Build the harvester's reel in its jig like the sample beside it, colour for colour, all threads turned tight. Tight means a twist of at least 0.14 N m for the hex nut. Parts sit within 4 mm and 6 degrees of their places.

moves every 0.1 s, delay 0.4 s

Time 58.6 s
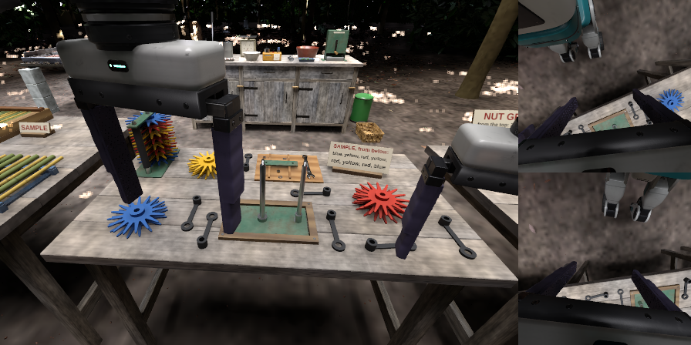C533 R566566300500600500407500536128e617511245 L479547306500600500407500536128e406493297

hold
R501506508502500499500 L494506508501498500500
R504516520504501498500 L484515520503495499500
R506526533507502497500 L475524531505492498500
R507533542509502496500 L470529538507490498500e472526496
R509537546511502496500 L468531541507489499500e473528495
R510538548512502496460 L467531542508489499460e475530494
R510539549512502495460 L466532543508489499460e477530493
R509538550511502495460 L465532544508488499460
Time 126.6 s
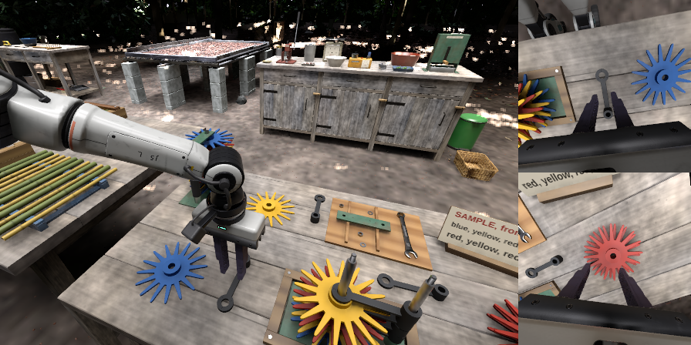C533 R631612302495600497561500421066e629526231 L489618334500600500407500537030e422520320

hold
hold
R499509500
R499518501
R500523501
R500523501501500500500e502515500
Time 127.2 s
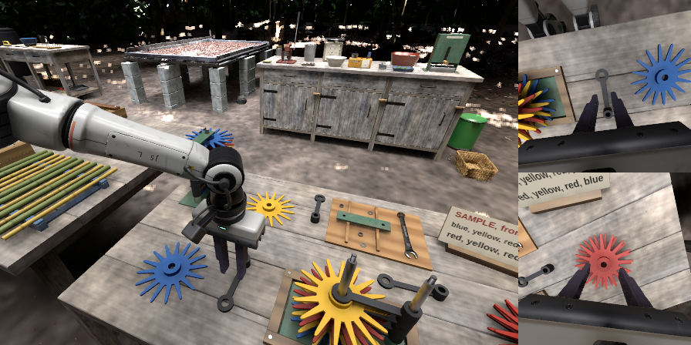C533 R637613301500600500561500421066e630526229 L489618334500600500407500537030e422520320

R499519500
R499513500500500500464
R500506501
hold
hold
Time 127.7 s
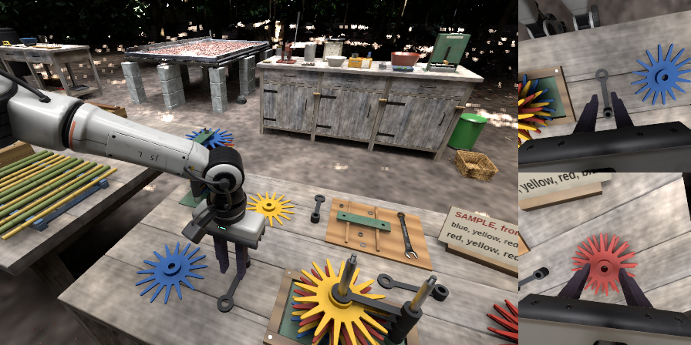C533 R637622301500600500561500421066e630531230 L489618334500600500407500537030e422520319

hold
hold
R499498500
R497488501
R493476504
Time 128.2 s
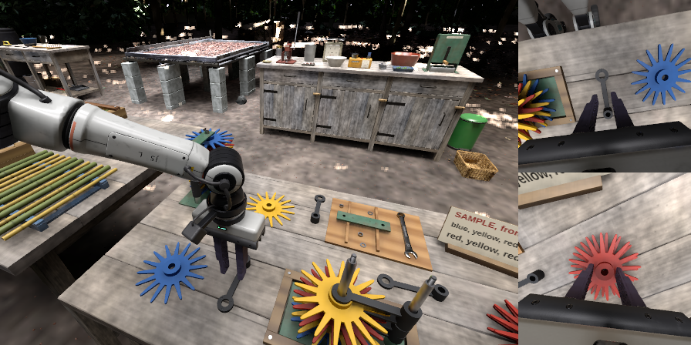C533 R637626301500600500561500421040e630533231 L489618334500600500407500537030e422520320

R480468510500501500500
R467464516
R460461520500501500500
R459461521500501500500
R459461520500501500500
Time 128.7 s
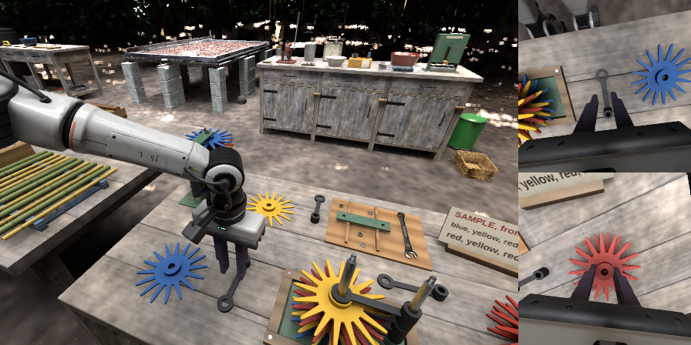C533 R635620302500600500561500421040e630531230 L489618334500600500407500537030e422520320

R459461520e483478521
R459461520500501500500
R459461520
R459461519500501501500
R458462515500501501500
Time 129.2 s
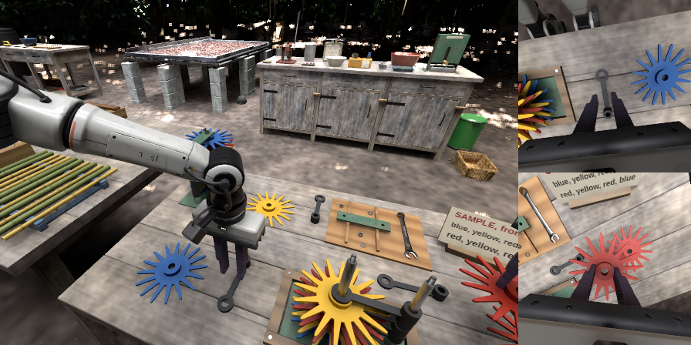C533 R615600312500600500559500419040e625522238 L489618334500600500407500537030e422520320

R455464507500501500500
R452468499
R448479491500501500500
R444490488e483484506
R442496487500501501500e481486508
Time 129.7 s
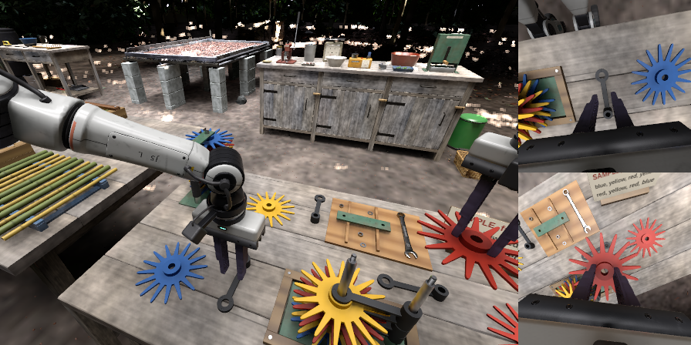C533 R592578322500600500557500418040e613511250 L489618334500600500407500537030e422520320

R443500487e480490510
R449503488500501501500
R456505490
R465506492500501501500
R475506494
